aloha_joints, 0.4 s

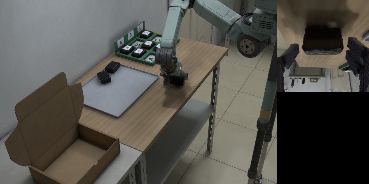R joints 14 115 -103 124 -71 105 6, 530 132 53, 9 -62 -78, 99 13 0, 89. Torso joints 618. Base. Camera -66 1415 999, 43 -68 -59, -86 -50 -5
[0.252, 2.001, -1.790, 2.163, -1.247, 1.835, 0.101, 0.74, 0.618, 0.000, 0.000, 0.000]

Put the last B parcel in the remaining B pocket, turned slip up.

[0.583, 1.940, -1.535, 2.209, -1.176, 1.699, 0.259, 0.74, 0.618, 0.000, 0.000, 0.000]
